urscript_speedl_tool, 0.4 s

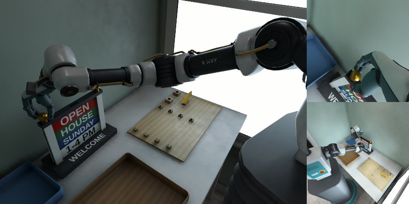R -339 444 531, 1 100 1, -97 1 23, 33, tips 14 23 124, 23 71 125, 6 71 125, -10 40 62, -22 40 56. Base. Camera 698, 2 58 81, 100 -3 0

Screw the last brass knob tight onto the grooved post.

speedl(in_tool([0.007, -0.003, 0.002, 0.00, 0.00, -0.65]), a=5)
rq_move(166)
set_thumb([0.000, 0.000, 0.000])
set_index([0.000, 0.000, 0.000])
set_middle([0.000, 0.000, 0.000])
set_ring([0.000, 0.000, 0.003])
set_little([-0.001, 0.000, 0.004])
set_base([0.000, 0.000, 0.000])
